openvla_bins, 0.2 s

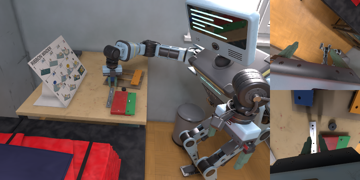R -137 -34 1185, -4 83 55, 98 -7 18, 24. L 259 168 565, -4 83 56, -29 -54 79, 110. Base. Camera 698, 4 -83 -56

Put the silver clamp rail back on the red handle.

124 127 132 126 153 144 56 128 128 128 128 128 128 255 128 128 128
